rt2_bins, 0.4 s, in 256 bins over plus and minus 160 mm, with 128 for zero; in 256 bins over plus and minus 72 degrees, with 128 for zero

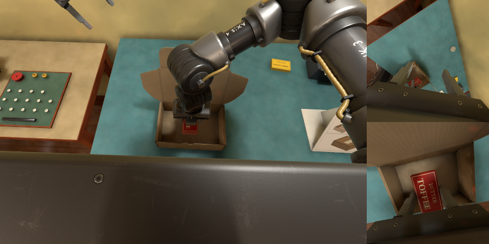R 374 -14 121, 12 -1 -99, -2 -100 0, 56. L 553 244 389, 19 -23 -95, 69 -65 30, 75. Base. Camera 109 3 697, 40 1 -92, 4 -100 0

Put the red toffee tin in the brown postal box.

0 128 127 113 128 128 128 133 128 128 128 128 128 128 81 128 128 128
